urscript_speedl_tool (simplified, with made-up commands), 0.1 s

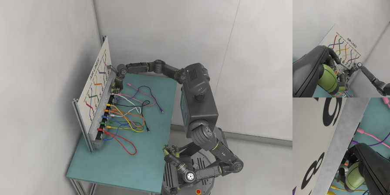R -290 1575 1345, -48 51 -72, 10 84 53, 1, tips 15 36 106, 18 58 110, 7 45 63, -10 43 55, -22 42 51. L 120 1496 869, -15 -9 98, 86 49 17, 17, tips 17 -25 106, 17 -69 108, 6 -44 75, -10 -40 66, -21 -39 59. Base. Camera 1746, -1 77 64, 100 2 0

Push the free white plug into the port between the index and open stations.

right: speedl(in_tool([-0.018, 0.012, -0.003, -0.32, 0.02, -0.16]), a=5)
right: rq_move(255)
right: set_thumb([0.000, 0.000, 0.000])
right: set_index([0.000, 0.000, 0.000])
right: set_middle([0.000, 0.000, 0.000])
right: set_ring([0.000, 0.000, 0.000])
right: set_little([0.000, 0.000, 0.000])
left: speedl(in_tool([0.000, 0.000, 0.000, 0.00, 0.00, 0.00]), a=5)
left: rq_move(210)
left: set_thumb([0.000, 0.000, 0.000])
left: set_index([0.000, 0.000, 0.000])
left: set_middle([0.000, 0.000, 0.000])
left: set_ring([0.000, 0.000, 0.000])
left: set_little([0.000, 0.000, 0.000])
set_base([0.000, 0.000, 0.00])
